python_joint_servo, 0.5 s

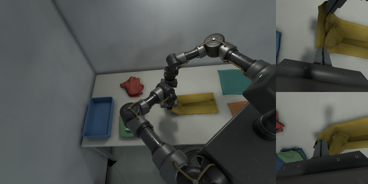R joints 86 16 -109 80 -61 6 13, 565 -105 105, -2 18 -98, -62 -77 -13, 2. L joints 78 4 -98 96 -71 -23 -39, 467 -31 104, 16 -20 -97, -62 -78 6, 4. Torso joints 797. Base. Camera 123 345 1074, 51 -25 -83, -61 -78 -14
right.servo_j([1.506, 0.279, -1.905, 1.388, -1.059, 0.096, 0.229])
right.gripper.move(0.002)
left.servo_j([1.354, 0.067, -1.711, 1.683, -1.236, -0.394, -0.687])
left.gripper.move(0.004)
torso.move(0.797)
base.move(0.000, 0.000, 0.000)

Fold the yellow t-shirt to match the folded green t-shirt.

right.servo_j([1.532, 0.592, -1.845, 1.824, -0.958, -0.102, 0.278])
right.gripper.move(0.000)
left.servo_j([1.489, -0.064, -1.778, 1.755, -1.213, -0.309, -0.459])
left.gripper.move(0.000)
torso.move(0.796)
